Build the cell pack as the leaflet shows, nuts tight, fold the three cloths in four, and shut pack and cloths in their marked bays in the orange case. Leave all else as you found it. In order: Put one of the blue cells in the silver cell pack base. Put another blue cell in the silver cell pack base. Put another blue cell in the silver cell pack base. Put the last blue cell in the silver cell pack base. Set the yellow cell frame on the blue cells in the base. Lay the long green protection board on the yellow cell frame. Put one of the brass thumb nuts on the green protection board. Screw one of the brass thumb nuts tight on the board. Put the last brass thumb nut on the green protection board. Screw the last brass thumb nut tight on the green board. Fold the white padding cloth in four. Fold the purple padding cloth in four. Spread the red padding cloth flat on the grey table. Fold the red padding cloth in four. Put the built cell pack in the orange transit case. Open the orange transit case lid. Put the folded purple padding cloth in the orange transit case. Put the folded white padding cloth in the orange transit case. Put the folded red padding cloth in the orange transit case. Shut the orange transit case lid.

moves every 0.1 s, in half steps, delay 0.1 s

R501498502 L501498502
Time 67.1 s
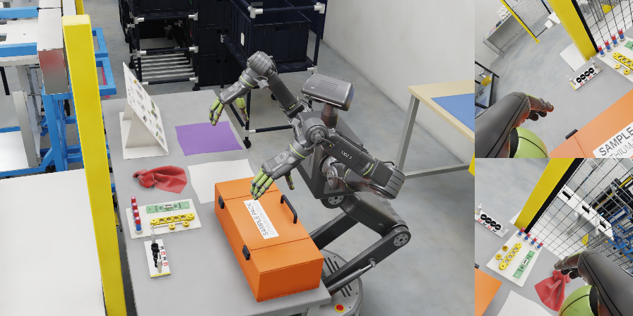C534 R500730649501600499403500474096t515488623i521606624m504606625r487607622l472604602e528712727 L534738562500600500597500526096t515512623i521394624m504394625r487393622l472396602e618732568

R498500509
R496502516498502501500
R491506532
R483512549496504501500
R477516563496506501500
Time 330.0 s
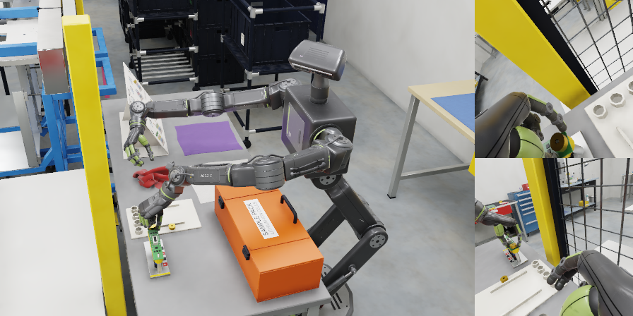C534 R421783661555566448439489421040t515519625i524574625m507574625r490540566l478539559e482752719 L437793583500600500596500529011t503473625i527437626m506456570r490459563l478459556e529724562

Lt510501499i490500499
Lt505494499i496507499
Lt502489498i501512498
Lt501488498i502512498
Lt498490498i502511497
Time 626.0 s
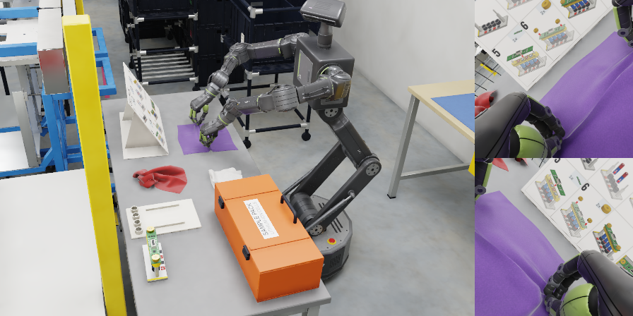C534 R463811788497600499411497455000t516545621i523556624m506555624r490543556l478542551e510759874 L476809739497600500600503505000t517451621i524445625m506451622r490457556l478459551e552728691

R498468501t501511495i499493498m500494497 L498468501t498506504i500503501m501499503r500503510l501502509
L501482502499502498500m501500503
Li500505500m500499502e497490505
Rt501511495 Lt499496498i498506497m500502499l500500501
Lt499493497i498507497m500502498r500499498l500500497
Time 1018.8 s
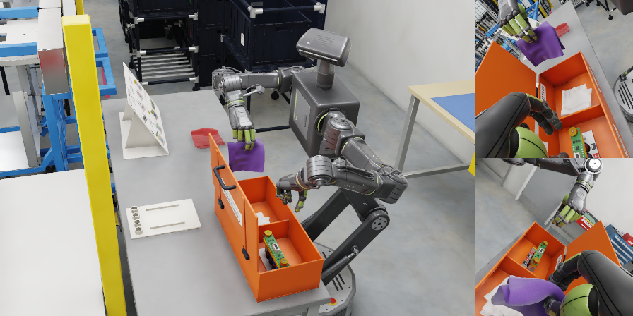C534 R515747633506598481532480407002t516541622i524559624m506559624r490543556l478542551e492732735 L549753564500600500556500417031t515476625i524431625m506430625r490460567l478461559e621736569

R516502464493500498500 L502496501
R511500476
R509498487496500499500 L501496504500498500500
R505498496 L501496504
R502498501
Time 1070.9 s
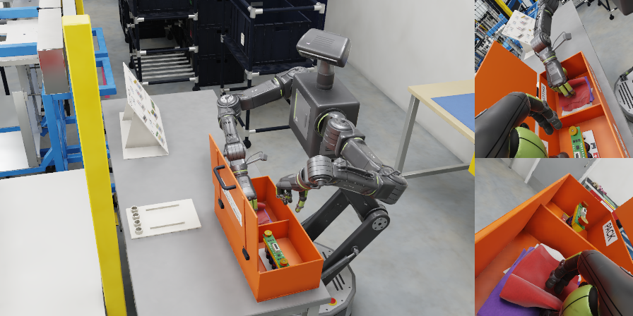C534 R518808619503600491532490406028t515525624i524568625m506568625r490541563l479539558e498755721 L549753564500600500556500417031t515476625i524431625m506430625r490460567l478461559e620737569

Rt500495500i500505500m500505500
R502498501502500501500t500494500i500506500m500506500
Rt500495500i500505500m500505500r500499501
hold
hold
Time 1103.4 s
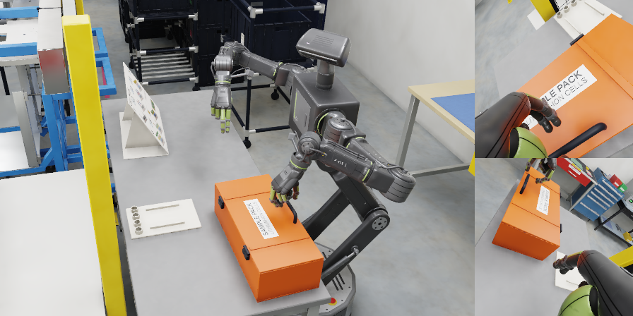C534 R495755690500600500499500400096t515488623i524606624m507606626r490540566l478539560e500725787 L548768590526596509591473530039t514480624i524426625m506426625r490460566l479461560e628738572

L494468487497504505500t501506500i500495500m500494500
L494472487499504504500
L494472487499504504500t500506500i500494500m500494500
L496472487497504505500
L496472487497504505500t500506500i500494500m500494500
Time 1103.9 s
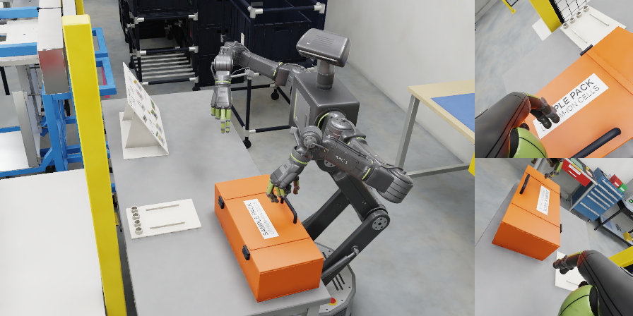C534 R495755690500600500499500400096t515488623i524606624m507606626r490540566l478539560e500725787 L546760585521597507594478527054t515488624i524418625m506418625r490460566l479461560e626738571

L494472487497504505500
L494472487497504505500t500506500i500495500m500495500
L496472487499502504500i500496500m500496500
L498474486499502504500t500506500i500495500m500495500
L500476485497504505500i500495500m500496500
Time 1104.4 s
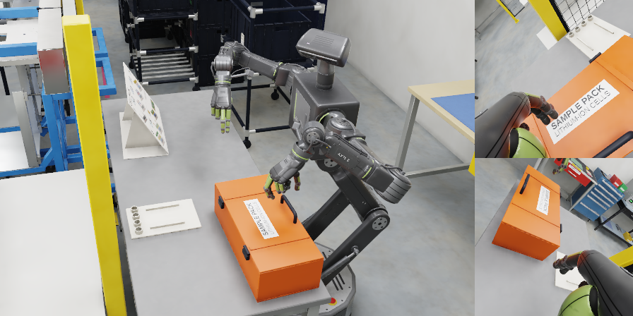C534 R495755690500600500499500400096t515488623i524606624m507606626r490540566l478539560e500725787 L544753581517598505595482525069t515495624i524411625m506411625r490460566l479461560e624737570

L501478483497504505500t500506500i500494500m500495500
L501478483499504504500t500505500m500495500
L501478483499504502500t500506500i500495500m500494500
L501478483499504502500t500504500i500496500m500495500
L501480483499504504500t500505500i500494500m500494500
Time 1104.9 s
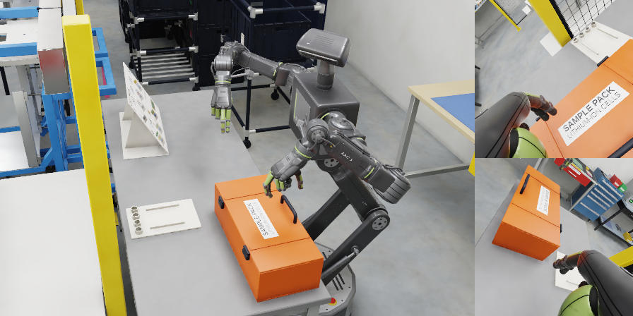C534 R495755690500600500499500400096t515488623i524606624m507606626r490540566l478539560e500725787 L544747575514599503597486521086t515504624i524403625m506403625r490460566l479461560e623737570

L501480483499504504500t500504500
L503478482499504504500t500505499i499495499m500494500
L501478483499504502500
L502480485499502502500t500504499i500497499m500496500
L501484489499502502500
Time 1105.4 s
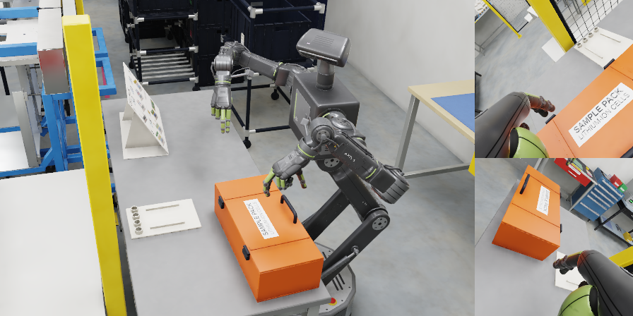C534 R495755690500600500499500400096t515488623i524606624m507606626r490540566l478539560e500725787 L543742570510599502598489517096t515510623i523396624m506395625r490460566l479461560e622737569

L500490494499502502500
L502494499i500499500
hold
hold
hold
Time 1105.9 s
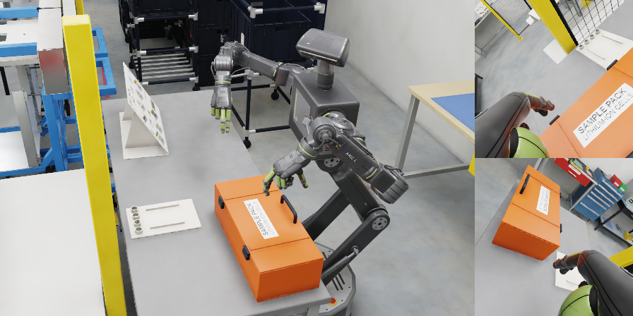C534 R495755690500600500499500400096t515488623i524606624m507606626r490540566l478539560e500725787 L543741568509600502598491516096t515513623i524394624m507394625r490460566l479461560e621737569

hold
L501498502
hold
L501498502
hold
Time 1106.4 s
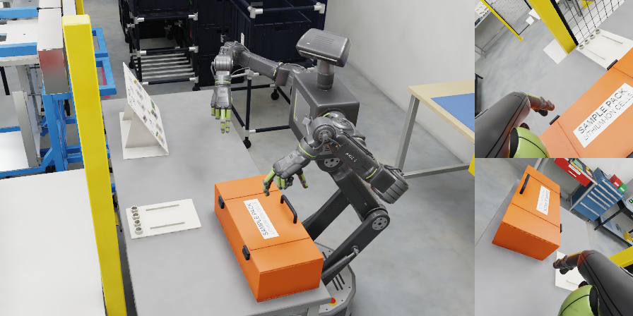C534 R495755690500600500499500400096t515488623i524606624m507606626r490540566l478539560e500725787 L543741568509600502598491516096t515513623i524394624m507394625r490460566l479461560e621737569

hold
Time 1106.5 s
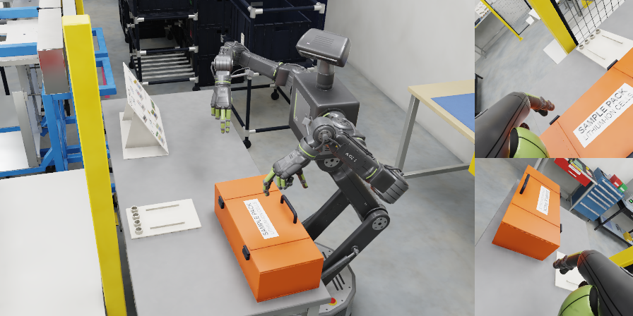C534 R495755690500600500499500400096t515488623i524606624m507606626r490540566l478539560e500725787 L543741568509600502598491516096t515513623i524394624m507394625r490460566l479461560e621737569

hold
L501498504
done
